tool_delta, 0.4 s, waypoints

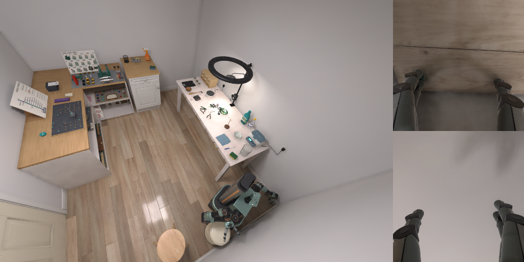R 570 1632 5, 24 39 -89, 97 -5 24, 126, tips 0 -75 146, 12 74 147, -12 74 147. L 1512 2356 514, 9 99 5, -45 -1 89, 126, tips 0 75 146, 12 -74 147, -12 -73 147. Base. Camera 2374, 11 80 60, 99 -14 0

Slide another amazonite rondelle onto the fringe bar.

R500500500 L508519500499500500500t500500500i500500500m500502501 B500500500
